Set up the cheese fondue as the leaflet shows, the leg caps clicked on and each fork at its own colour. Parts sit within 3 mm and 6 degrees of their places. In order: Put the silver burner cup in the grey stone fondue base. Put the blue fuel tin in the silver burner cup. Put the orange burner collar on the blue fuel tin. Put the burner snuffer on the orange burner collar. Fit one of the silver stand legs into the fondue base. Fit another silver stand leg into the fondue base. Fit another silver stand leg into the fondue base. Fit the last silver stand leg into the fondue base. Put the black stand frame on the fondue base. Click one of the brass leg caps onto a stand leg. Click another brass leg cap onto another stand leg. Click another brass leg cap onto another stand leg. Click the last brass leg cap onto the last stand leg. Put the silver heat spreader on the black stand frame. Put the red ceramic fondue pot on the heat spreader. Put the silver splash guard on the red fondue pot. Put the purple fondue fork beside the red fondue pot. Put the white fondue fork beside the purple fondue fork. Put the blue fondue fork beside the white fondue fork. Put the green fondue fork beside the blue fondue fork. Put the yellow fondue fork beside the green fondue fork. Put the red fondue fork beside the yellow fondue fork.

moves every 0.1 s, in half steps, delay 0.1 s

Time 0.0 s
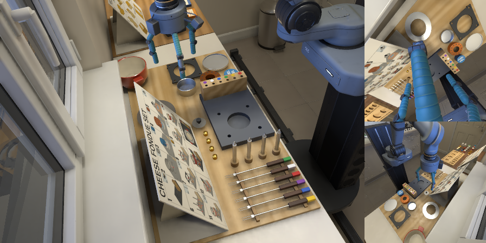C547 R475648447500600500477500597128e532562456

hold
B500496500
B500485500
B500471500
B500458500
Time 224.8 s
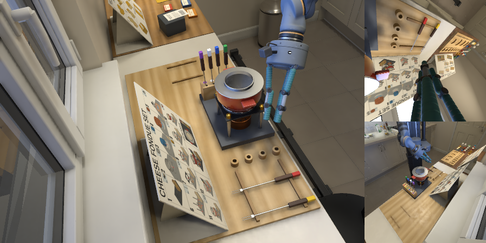C547 R540661391473572436596513475023e596562432

R502528437525474506500
R500530437525474506500
R500532437525474506500
R501534439526474507500
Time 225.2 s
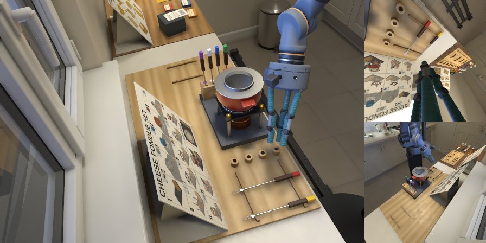C547 R541668377482583447598520498023e591561421

R502536441526474507500
R501540444523474506500
R499542445523474506500e463516438
R500546446526474507500
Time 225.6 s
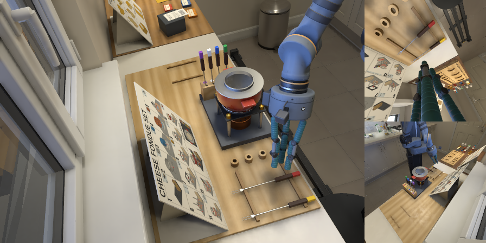C547 R541676364487591460595523522023e583561409

R500548451526474507500
R498552456526474507500
R498556461526474507500
R500558469526474507500
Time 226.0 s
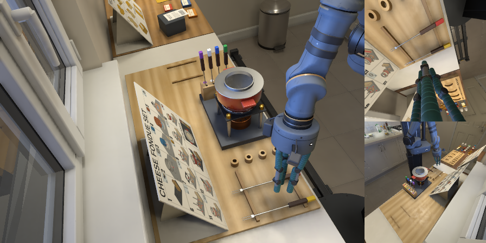C547 R541688354489597477587521545023e573565392

R500556478526474507500
R498548487526474507500
R502538495523476506500e458514392
R504526500515484504500e480514436
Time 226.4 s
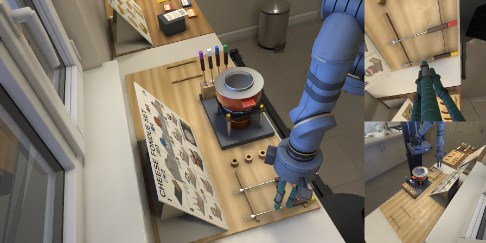C547 R540699349488599492575514565023e560568367

R503514505508496503500e492512470
R501506506
hold
R500502500
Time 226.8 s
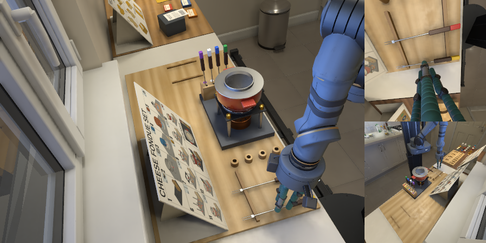C547 R541702350487599497572512568023e557570358

hold
hold
R500508500
R500516500
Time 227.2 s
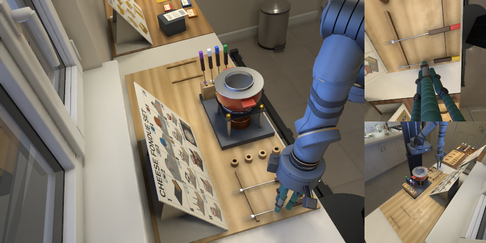C547 R541702350486599497572512568023e557571358

R501526502
R501532502
R501528502
R500520500
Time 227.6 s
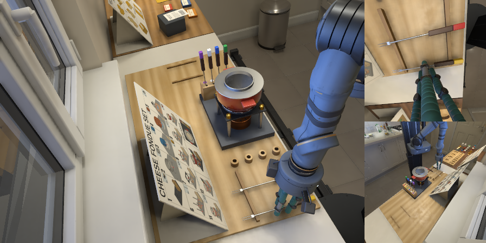C547 R541708350486599497572512568023e556576357

hold
R500502500
hold
hold
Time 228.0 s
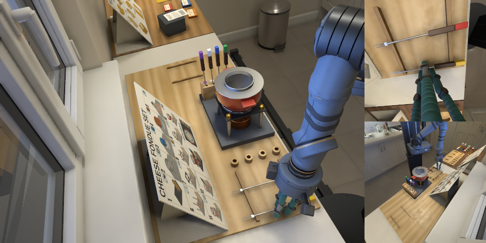C547 R541710350486599497572512568023e556578357

R500500500500500500477
hold
hold
hold
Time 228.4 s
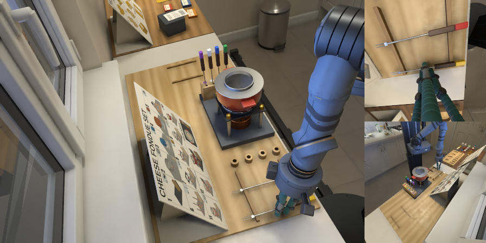C547 R541710350486599497572512568011e556578357

hold
hold
hold
hold
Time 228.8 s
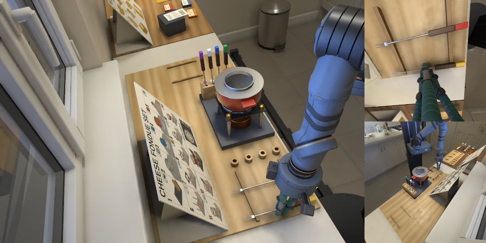C547 R541710350486599497572512568009e556578357

hold
hold
R500484500
R501466502497502499500
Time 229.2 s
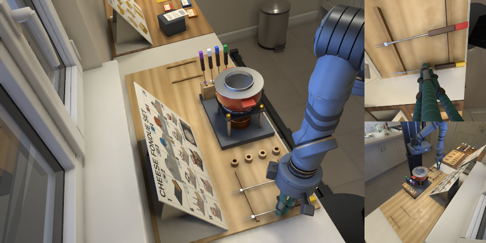C547 R541710350486599497572512568008e556578357

R501450506489512496500
R501436511479520495500
R501428520475526494500
R501426524474526493500
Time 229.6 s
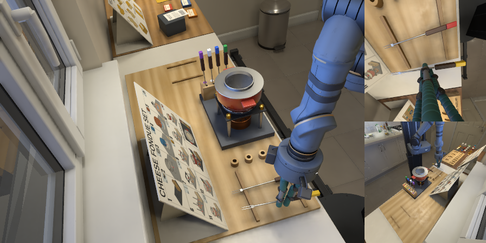C547 R541697352487599488579517559008e561570369

R500428527473526491500
R499430530473526491500
R499430534472526494500
R500432540472526494500
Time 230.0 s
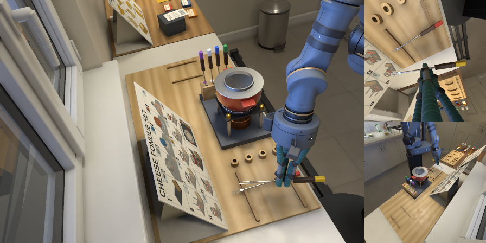C547 R541682358488595472590522537008e575563394

R499436543474526493500
R496440546474526493500
R496444551474528493500
R497444553474528493500
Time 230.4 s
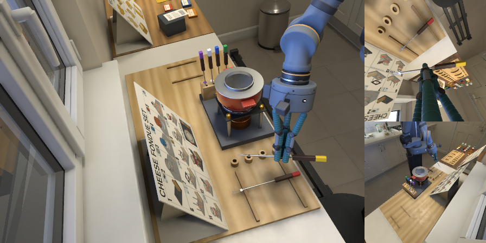C547 R540668368485589456596523514008e587559411

R498446555474526493500
R499450556474526493500
R497452557474526493500
R496454560474526493500
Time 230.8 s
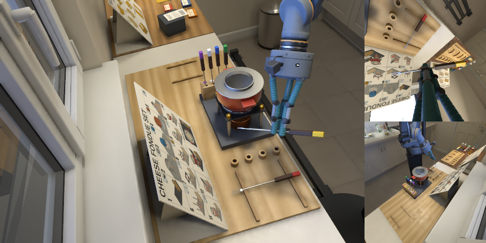C547 R540656380478579443598519489008e597557421

R495456563477526494500
R495458563477526494500
R496460564474526493500
R495462567474526493500
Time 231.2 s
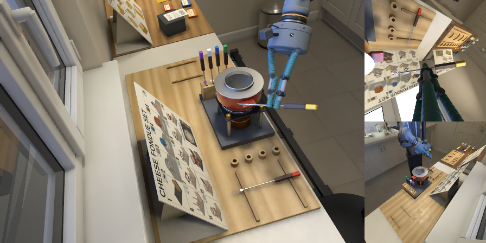C547 R539646394469569434594510467008e604557429

R495464567475526494500
R495466567475526494500
R493468568474526493500
R492470571474526493500
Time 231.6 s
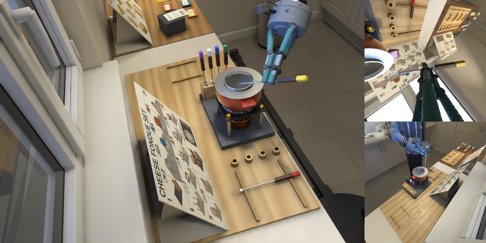C547 R538638409458557429585498448008e607558437

R491474571475526494500
R492476573475526494500
R493478572475526494500
R492482575475528494500
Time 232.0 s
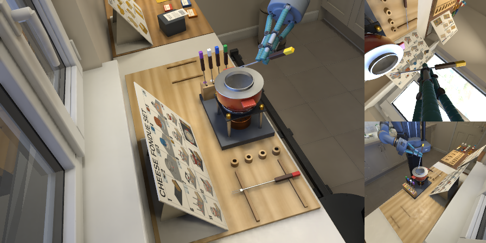C547 R537632425447545428573482434008e608561445

R491486576475528494500
R489490577475526494500
R489496577475526494500
R489500577475528494500e510526539
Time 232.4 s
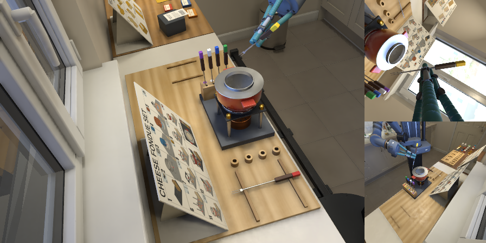C547 R535629442435534432558465426008e609565455

R486506576477528494500e510530538
R488514575477528494500
R485524574475528494500
R483534569475528494500
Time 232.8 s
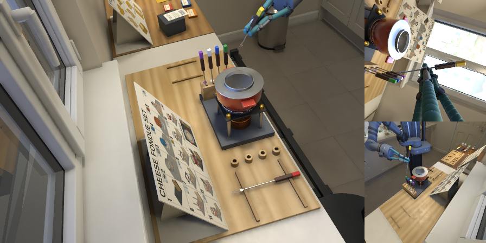C547 R532631459423525441541449425008e610572464

R481544561476528492500
R481552552476528492500
R480562541477528494500
R480568532477528494500
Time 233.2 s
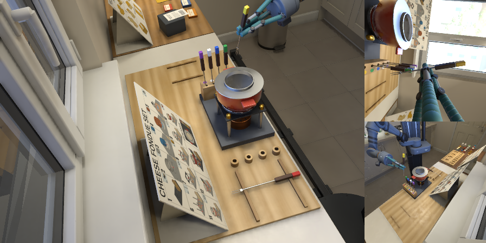C547 R528641472414519453523432430008e609580473

R482568522476528492500
R484564512476528492500
R487552504476528492500
R492540502478524491500
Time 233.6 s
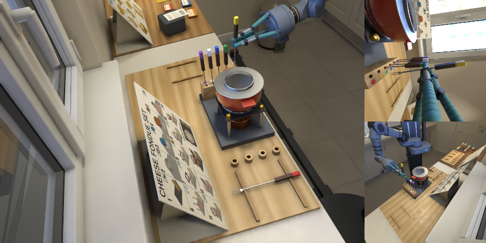C547 R524655477406515469506419441008e605589479

R495528498486514494500
R496516497
R497508499
hold
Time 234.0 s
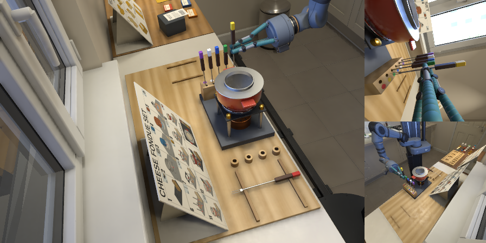C547 R523660477404516476499414449008e602592479

hold
hold
hold
R502506499501500502500
R503512501
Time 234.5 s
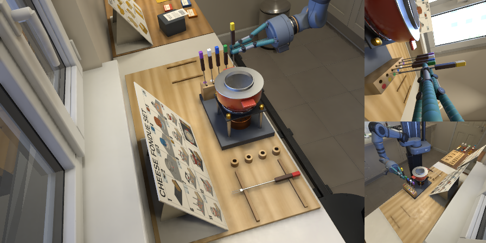C547 R523661477404516476499414448008e602593480

R503518501
R501522502
R500530500
R500538500
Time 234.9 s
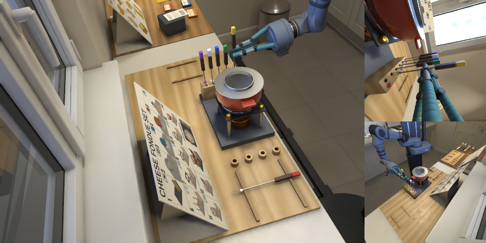C547 R524665477404515476499415448008e601597481

R501542502e496542511
R501544502e499544507
R500542500
R499538498
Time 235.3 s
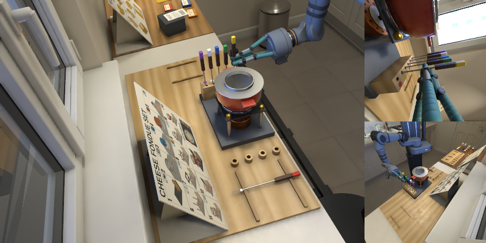C547 R524674477404515476500414448008e600605484

R497528499
R498516501
R500506500
hold
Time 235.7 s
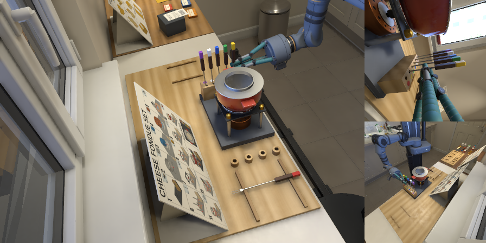C547 R523679477404515476499415448007e599611485

hold
hold
R500502500500500500515
hold
hold
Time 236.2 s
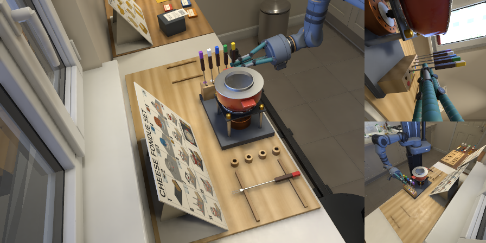C547 R523680477404515477499415448008e599611485

hold
hold
hold
hold
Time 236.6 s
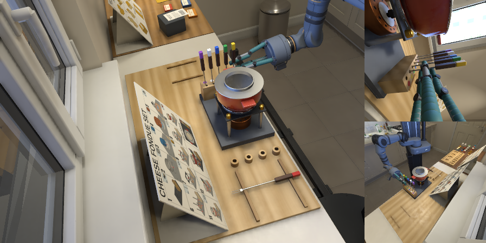C547 R523680477404515477499415448023e599611485

hold
R513498505
R529496510
R545492514
R551490513501496502500
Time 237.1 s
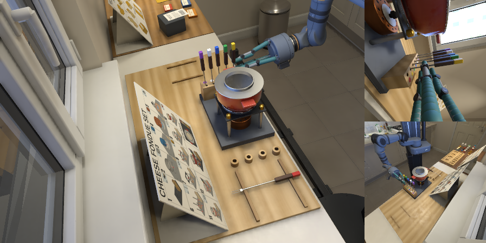C547 R527679479404515477499415448023e602611486

R535482507510488502500
R511472499520478504500
R499458489525474506500
R499446485526472507500
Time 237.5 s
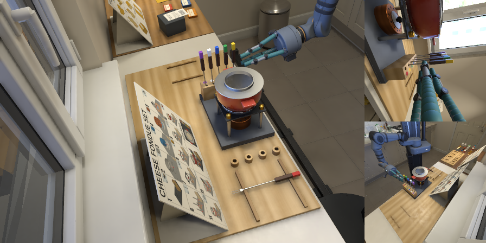C547 R533674479407516468507420440023e609607487

R502440477526472507500
R502442468524474508500
R499446458524474508500
R499452453523472506500
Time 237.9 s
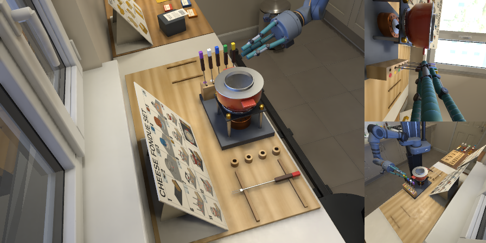C547 R534661473414519453524434429023e609597483

R501458448523472506500e493460468
R501462444524472508500e495460462
R502468441524474508500
R501474439524474508500
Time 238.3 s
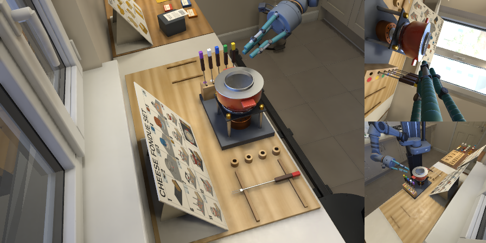C547 R534652462424526441542450424023e607587476

R499480436525472506500
R499484436525472506500
R500490433523472506500
R502492432523472506500
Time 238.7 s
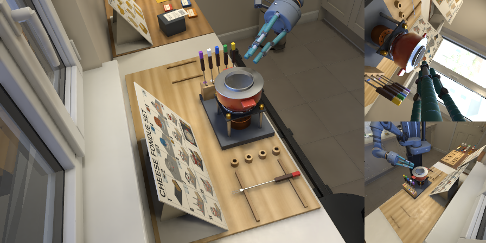C547 R534648447435535433559467426023e604578467

R502496432525472506500
R501498435526474507500
R501502435523474506500
R503506434523472506500
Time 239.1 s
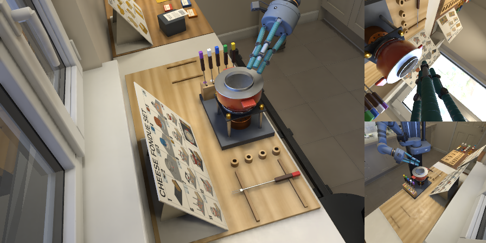C547 R534648432447546429574484435023e601571458

R501508435525472506500
R501510435525474506500e492480453
R501514435525474506500e495486453
R502516437525474506500
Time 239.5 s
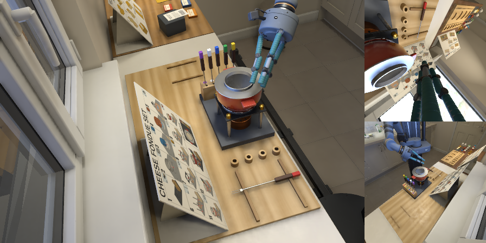C547 R535650418460558429587499450023e599566448

R500520437525474506500
R500524437525472506500
R501526439526472507500
R502526441526474507500
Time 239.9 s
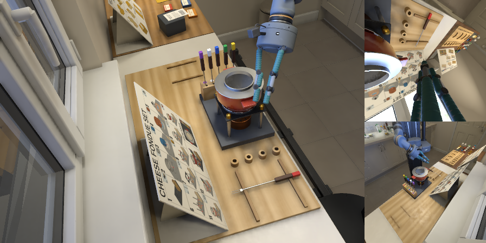C547 R535655404471570434595511470023e596563438

R503530443525474506500
R502534445525474506500
R499538447525474506500
R501540448525474506500
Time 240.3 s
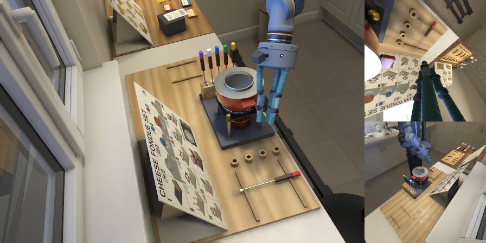C547 R535662391480580444598519493023e592561428

R500542451526474507500
R500546455526474507500
R502550459523474506500
R501552462523474506500
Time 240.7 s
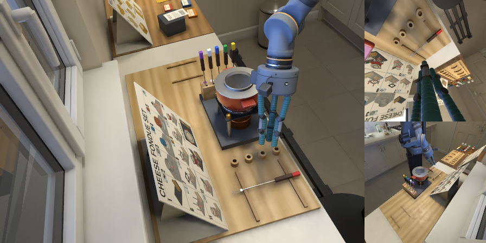C547 R535672381486589457596523517023e585562419

R500554464526474507500
R500558469526474507500
R501560475526474507500
R500562482526474507500
